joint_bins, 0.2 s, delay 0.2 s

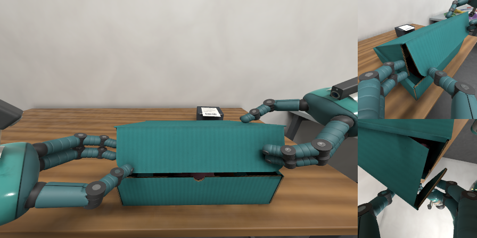R joints 65 86 -79 117 -23 31 -18, 388 -151 960, 11 87 -48, -96 -2 -26, 70, tips 0 -49 146, 12 40 146, -12 37 147. L joints 4 52 -27 144 -156 40 -76, 357 107 929, 67 -63 -39, -71 -69 -12, 40, tips 0 29 145, 12 -31 147, -12 -26 147. Torso joints 483. Base. Head 0 24. Camera 200 0 1074, 91 0 -40, 0 -100 0

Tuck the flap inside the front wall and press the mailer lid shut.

124 128 132 129 128 124 119 46 128 131 127 128 123 127 128 124 127 128 128 128 128 128 128 128 85 128 129 128 128 129 128 128 127 128 128 128 128 128 128 128
